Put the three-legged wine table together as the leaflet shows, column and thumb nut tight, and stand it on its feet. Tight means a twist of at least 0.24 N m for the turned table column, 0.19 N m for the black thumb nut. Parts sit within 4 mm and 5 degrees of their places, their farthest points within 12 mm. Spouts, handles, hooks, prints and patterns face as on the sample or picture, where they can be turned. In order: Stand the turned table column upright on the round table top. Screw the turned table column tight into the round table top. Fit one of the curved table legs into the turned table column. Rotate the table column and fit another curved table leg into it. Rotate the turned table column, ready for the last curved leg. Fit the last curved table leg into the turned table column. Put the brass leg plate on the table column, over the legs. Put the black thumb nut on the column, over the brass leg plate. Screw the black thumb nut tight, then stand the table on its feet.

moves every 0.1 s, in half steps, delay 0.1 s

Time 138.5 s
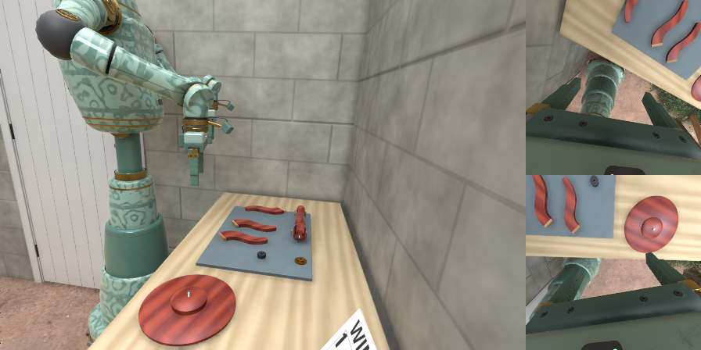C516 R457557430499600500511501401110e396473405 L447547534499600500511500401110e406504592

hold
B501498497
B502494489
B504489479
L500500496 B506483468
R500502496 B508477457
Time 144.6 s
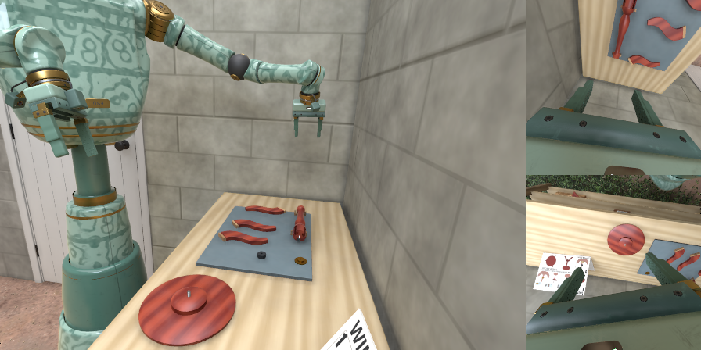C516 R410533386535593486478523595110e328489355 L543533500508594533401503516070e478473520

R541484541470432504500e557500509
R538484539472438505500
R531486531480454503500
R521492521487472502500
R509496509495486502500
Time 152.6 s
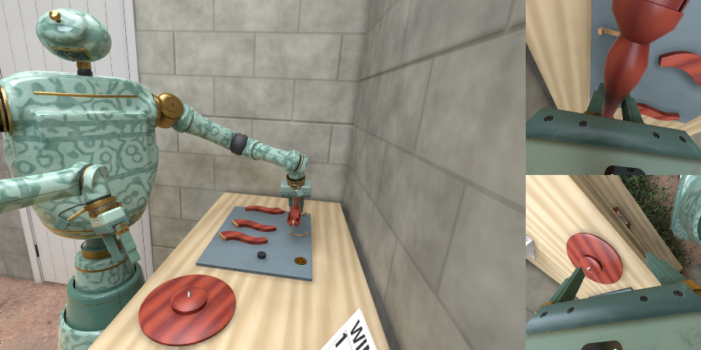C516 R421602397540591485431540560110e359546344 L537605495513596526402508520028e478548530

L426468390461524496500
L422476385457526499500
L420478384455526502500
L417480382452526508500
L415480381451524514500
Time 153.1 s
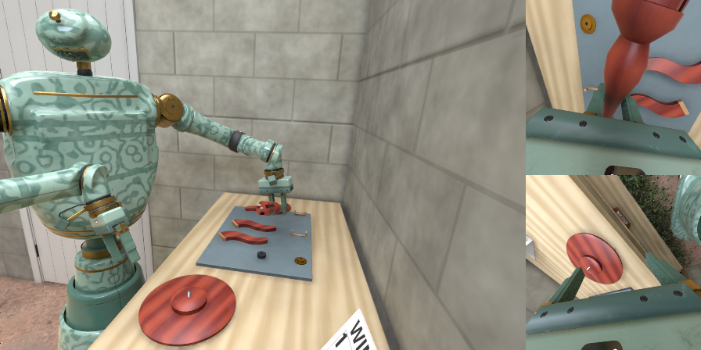C516 R421602397540591485431540560110e359546344 L515598463515598484409520537028e475547537

L415480381451522518500e484544484
L414478383448518524500e481554476
L412478382448516528500e478560469
L413476385447510532500e473564462
L414474383445506536500
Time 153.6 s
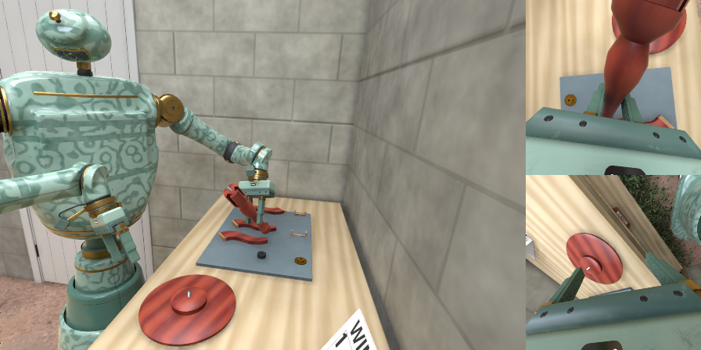C516 R421602397540591485431540560110e359546344 L495593436493584446411519542028e472557532

L413474385445500540500
L415474386447494541500
L418478388453490538500e434580433
L423484388460490530500
L426494394471492523500
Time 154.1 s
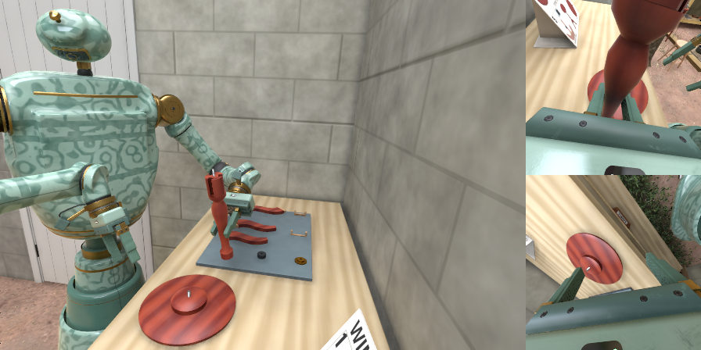C516 R421602397540591485431540560110e359546344 L474588406473546416406504533028e460576518

L433504403483494514500
L446510421492496507500
L461514446e467518452
L477510471
L491506488
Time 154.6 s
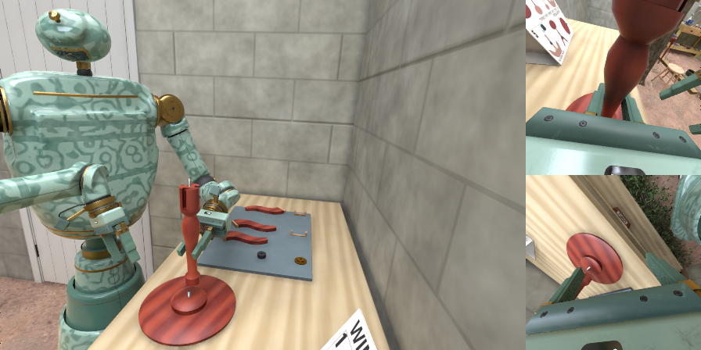C516 R421602397540591485431540560110e359546344 L460590386472534410404499530028e448586501

hold
L500498500
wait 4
L499500497
L497502494
L496502491
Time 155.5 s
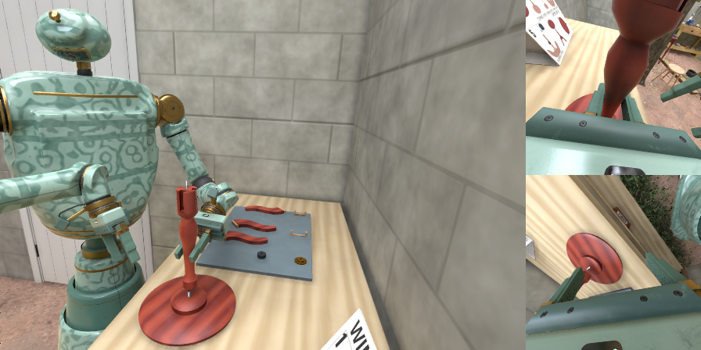C516 R421602397540591485431540560110e359546344 L459591385472534410404500529028e447586499

L498502492497500501500
L498502495
L498504499
L499504502
L499504502
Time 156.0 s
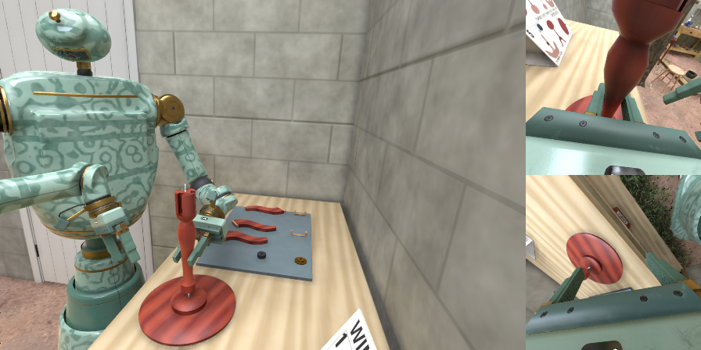C516 R421602397540591485431540560110e359546344 L459592383472533410404500529028e446587497

hold
hold
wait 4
L499496502
hold
hold
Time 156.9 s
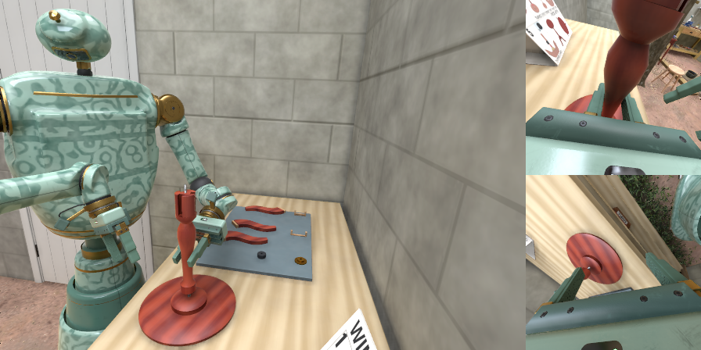C516 R421602397540591485431540560110e359546344 L459592383472533410404499529028e446587498

hold
L500500500
L502502501
L502504501
L499508502
L497508501
L499508502
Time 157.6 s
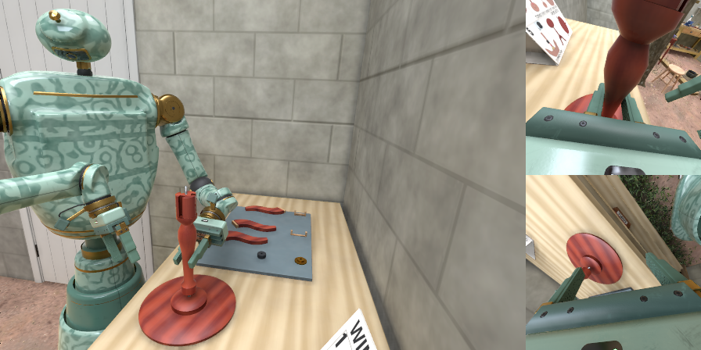C516 R421602397540591485431540560110e359546344 L459594383472533410404500529028e445587498

L500508500
L500508500
L499508502
L499510502
hold
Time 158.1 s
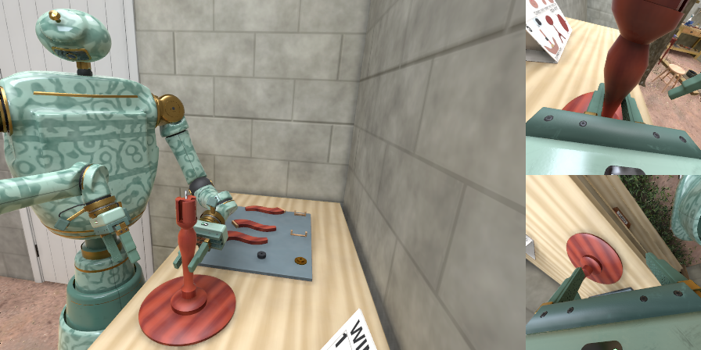C516 R421602397540591485431540560110e359546344 L459596383472533410404499529028e445587498

L499498502500500500500
hold
hold
hold
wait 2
R505488496493498501460 L500498500502500501540
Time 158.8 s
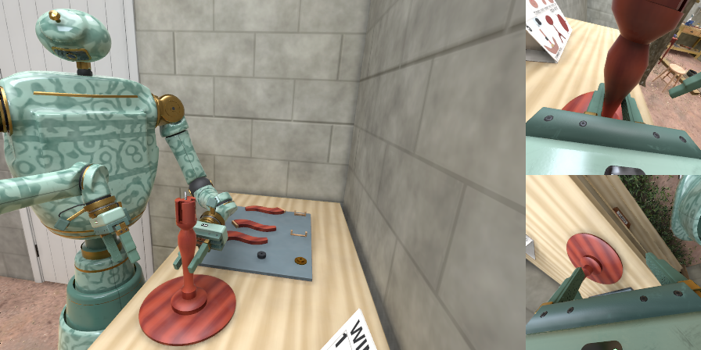C516 R421602397540591485431540560110e359546344 L459596383472533410404500529028e445587498

R513474489482498504460 L501498503502500501540
R523454479464496507460 L505496516501500498540
R533436470448494512487 L509494533503500499540
R540420465434492516500 L517496551511504497533
R544406463430492518500 L521506560521506491500
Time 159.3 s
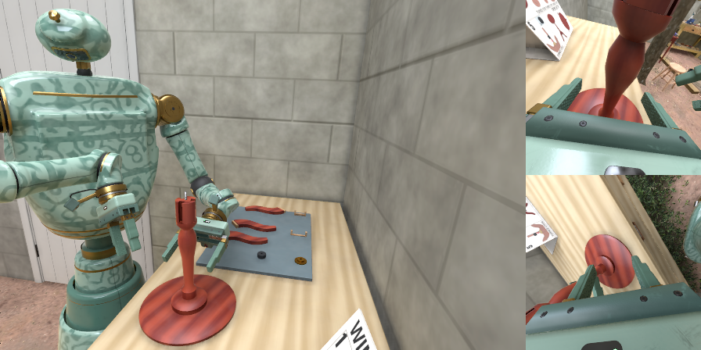C516 R426591391536585460426551543064e372537347 L460596388472535411404499529110e446587501

R550394464434494523500 L521532557536512486500
R556388465447498525500 L518556546547516481500
R560390471474502527500e535396547 L516574532549514482500
R561400481503506527500e511430525 L513580519544512483500
R558416494535506524500e494468499 L507566508529508489500
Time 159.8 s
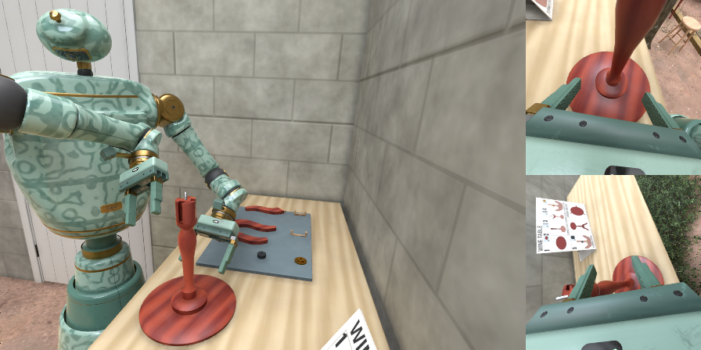C516 R442562382519569430413544520064e392504363 L466611400471570435409500541110e459579504

R553434504556506522500e491502488 L504546505515506494500
R546452512568506518500e493534484 L501524503
R542468519573506513500e499546490
R539486520569504509500
R539498520558502507500
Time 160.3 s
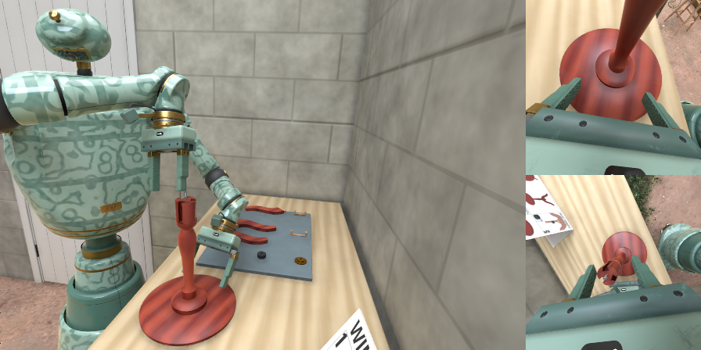C516 R454550386503597475409513540064e391508361 L466617401471575440410499543110e460579502

R534506517539502504500
R525510512522502501500
R512506507
hold
hold
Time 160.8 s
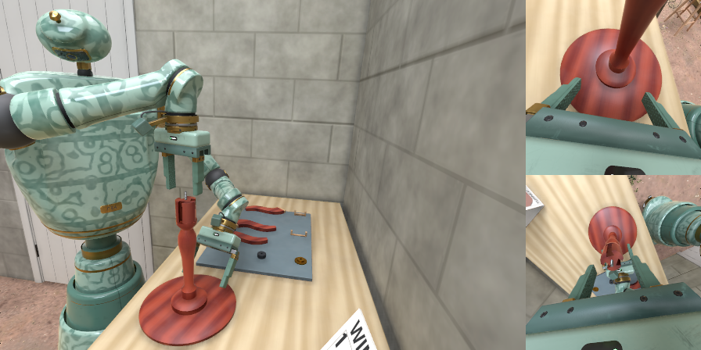C516 R461551389500600500410499543064e394514364 L466617401471575440410500543110e460579502

hold
hold
R502514501500500500492 L499504502
R502528501 L499510502
R502542501497500501500 L500518500
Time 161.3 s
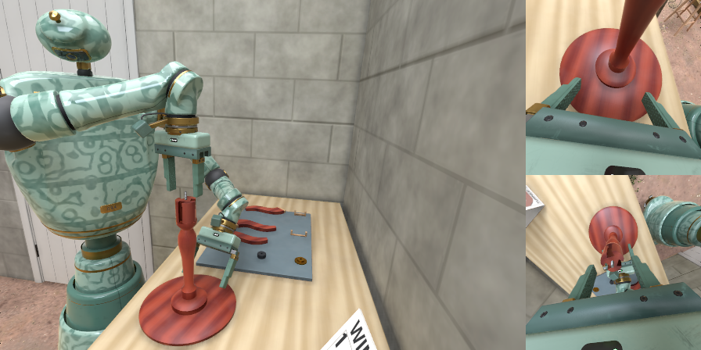C516 R461553389500600500410500543056e394515364 L466618401471575440410500543110e460579502

R502550501 L500522500501500498500
R502544501 L498522499
R500528500 L497518501
R497514501 L497514501
L499514502
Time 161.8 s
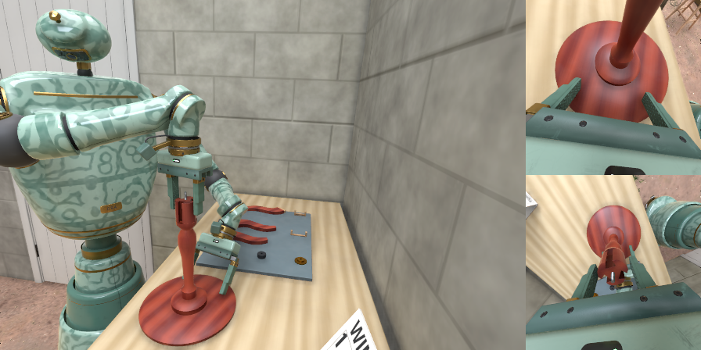C516 R461563389500600499410500543056e395523365 L466622401471575440410500543110e458580501

R500500500
L499516502
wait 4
R502500497
hold
hold
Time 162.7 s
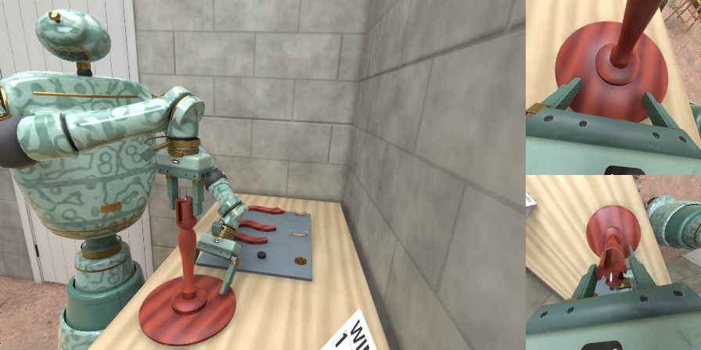C516 R461564389500600499410500543056e394523365 L466622401471574440410499543109e458580501

hold
R502500501500536500484
R502500501500574500500
R501498498500602500500
R500500500501614498500
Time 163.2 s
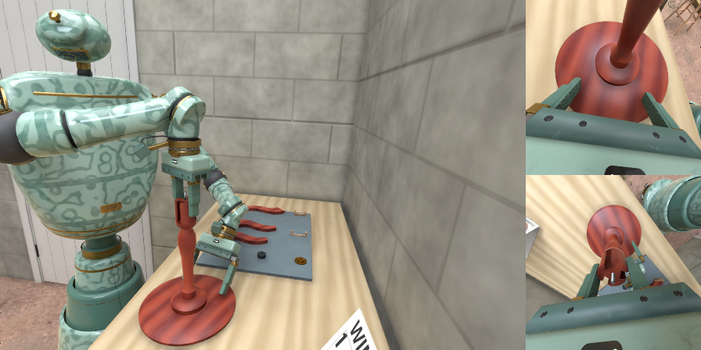C516 R461564389499600499430500571045e394521365 L466622401471574440410499543109e458580501

R500500500501618498500
R499500502501620498493
R499500502501622498504
R499498502499620497500
R500498504499620497500
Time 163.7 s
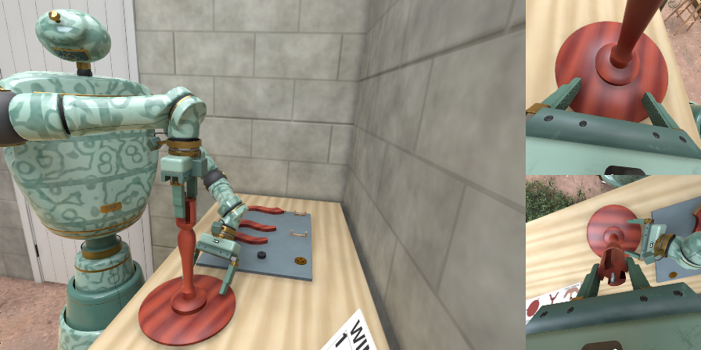C516 R461564388499600499531501595045e394513364 L466622401470574440410499544109e458580501

R500500504499616497500e497464501
R500500504499588497500
R501500503499558497500
R503500504499542497500
R503500504498540499500
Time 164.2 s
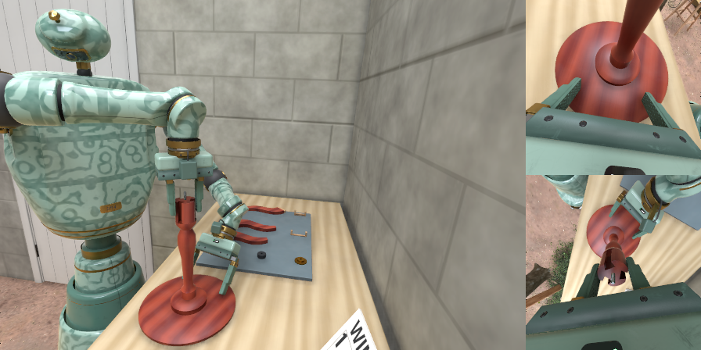C516 R461564388499600500590501544045e393506364 L466622401470574440410500544109e458580501

R502498505498540499500
R502500505499544497500
R503500504499570497500e499470506
R503500504499600497500
R502500505499618497500
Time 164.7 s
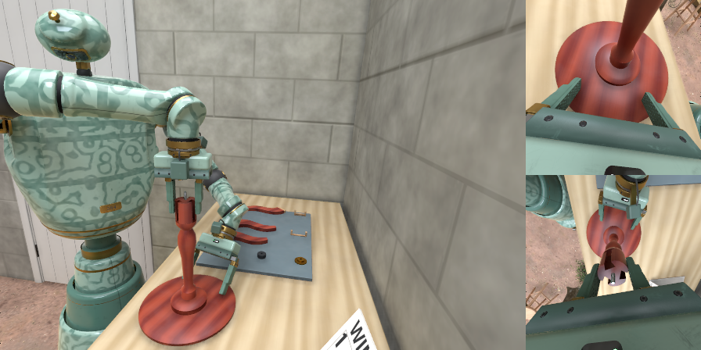C516 R461564388499600500600501493045e393502365 L466622401471574440410500543109e458580501

R502500505498620499500
R503500506498620499500
R504500505498620499500
R503500504498620499500e501476514
R503500504498620499500e501488507 Le489506496
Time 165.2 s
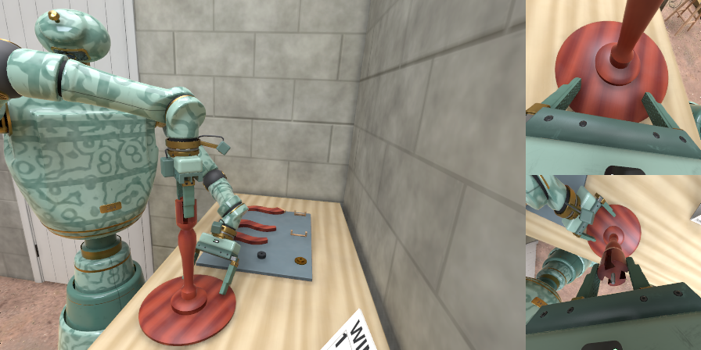C516 R461564388499600500540501408045e393494368 L466622401471574440410500543109e458580501

R503500504498620499500e501496503
R503500502498618499500e501498503
R503500502498608499500e500494504
R503500502498592499500e503498504
R503500502497554501500
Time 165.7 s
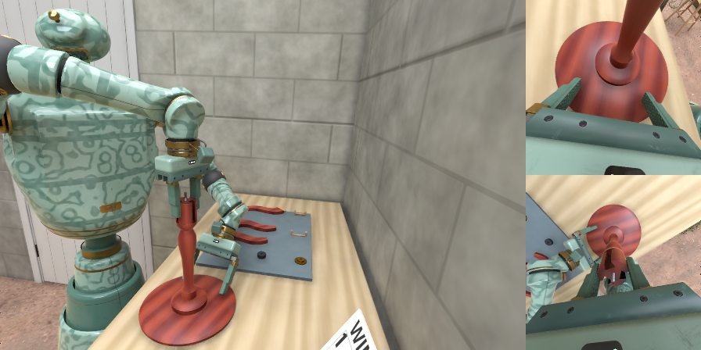C516 R461564389500600500441500419045e393492369 L466622401471574440410500543109e457581501

R502500501498520499500
hold
hold
R502498501497528501500e502496505
R502498501497558501500e503500504
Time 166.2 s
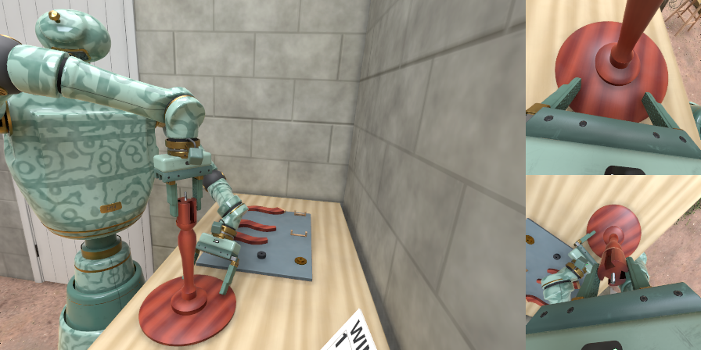C516 R461564389500600500427500432045e393492369 L466622401471574440410500543109e457581501

R502500501498580499500e504498505
R502500501500590500500e503498504
R502500501500594500500e501498503
R502500501500592500500
R499500502500584500500e501488507
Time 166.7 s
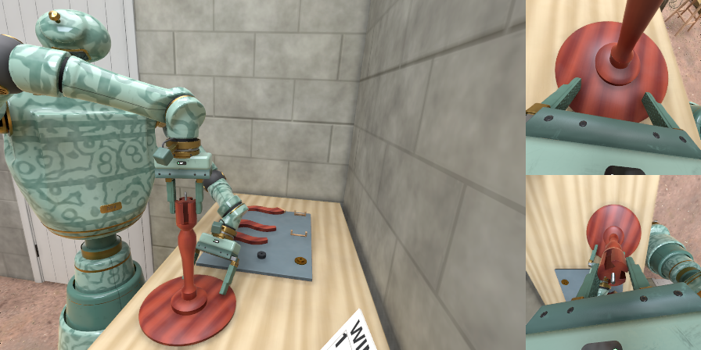C516 R461564389500600500400500502045e393492369 L466622401471574440410500543109e457581501

R499500502500572500500
R499500502500544500500
hold
hold
hold
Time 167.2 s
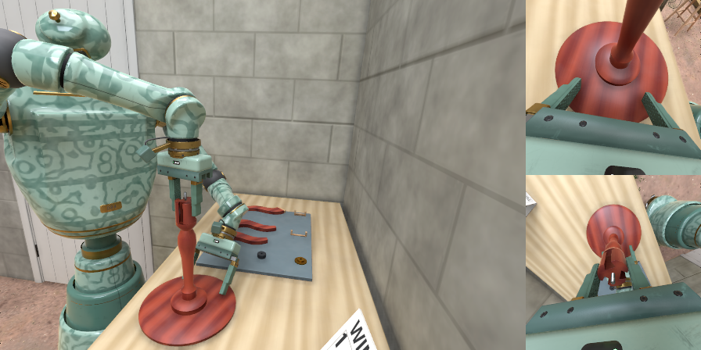C516 R461564389500600499410500543045e394489371 L466622401471574440410499543109e457581501

R500500500500500500500
hold
hold
hold
R500500500500500500500
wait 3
R500500500500464500511
R502500501499426502500
R501500498499402502500
R501500498500392500500
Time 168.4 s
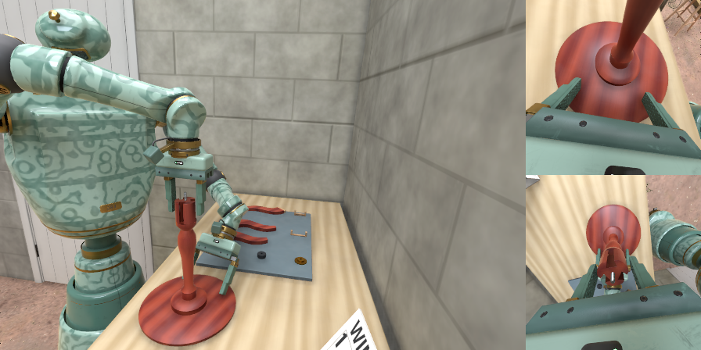C516 R461564389499600499401500510056e394491370 L466622401471574440410500543109e457581501

R501500498500386500500
R501500498500384500500
R501500498499384502500
R500500500499384502500
R501502498500386500500
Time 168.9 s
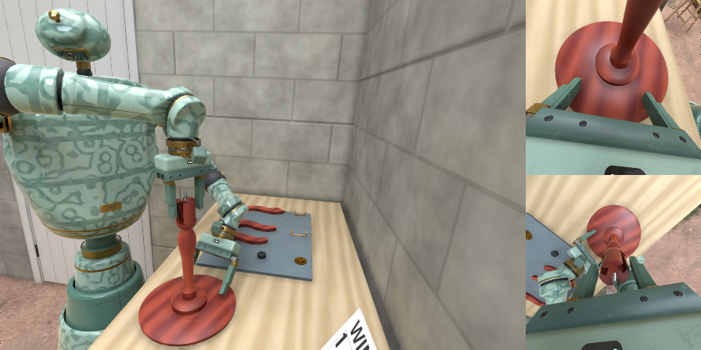C516 R461564389500600499441499419056e393501365 L466622401471574440410500543109e457581501

R501502498500386500500
R500500500499386502500
R500500500499386502500
R502502501500384500500
R501502498500384500500
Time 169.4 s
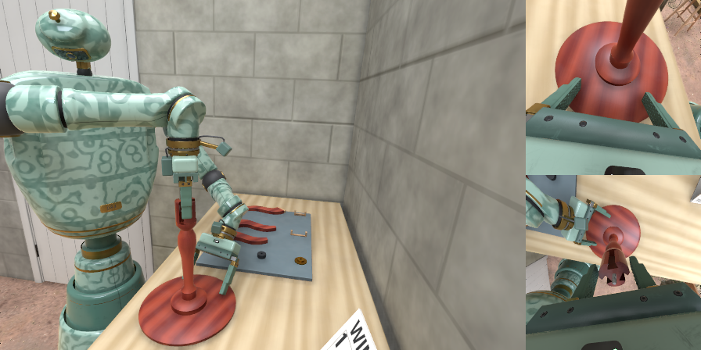C516 R461564389500600500550500413056e393511363 L466622401471574440410500543109e457581501

R501500498499384502500
R500500500499386502500
R502502501500386500500
R501502498500386500500
R501500498499384502500
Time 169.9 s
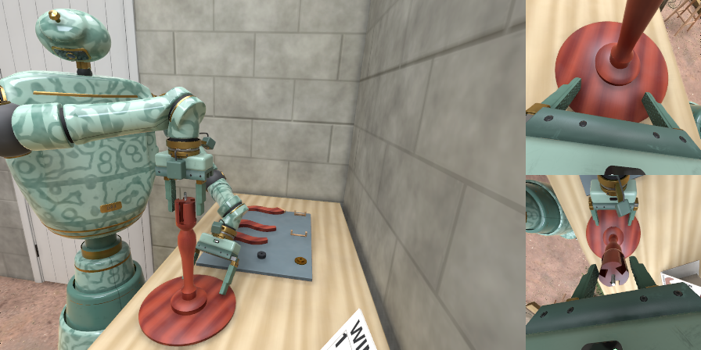C516 R461564389499600500599501490056e394518364 L466622401471574440410500543109e457581501

R500500500499384502500
R500502500500384500500
R501502498500386500500
R501500498500386500500
R500500500500384500500
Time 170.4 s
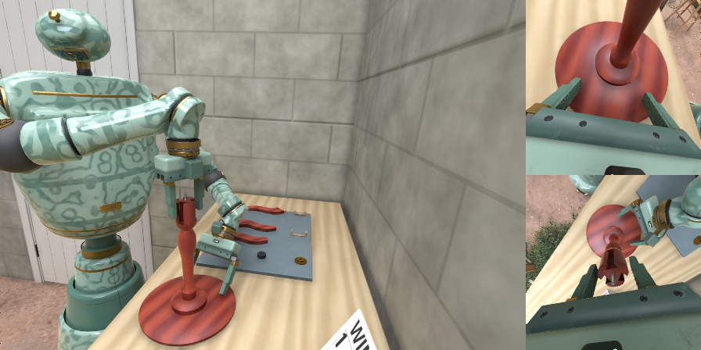C516 R461564389499600500558501582056e395525366 L466622401471574440410500543109e457581501

R500500500500384500500
R503500499499386502500e502510508
R503502499499386502500e501500503
R501500498500386500500e499498497
R501500498500396500500
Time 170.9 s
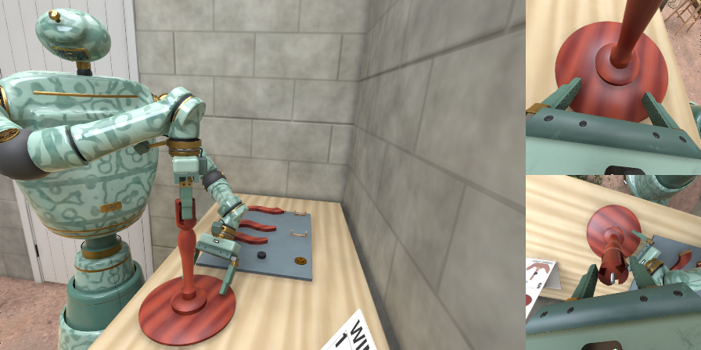C516 R461564389499600499458500591056e395529368 L466622401471574440410500543109e457581501

R501500498500414500500
R500502500500448500500
hold
hold
hold
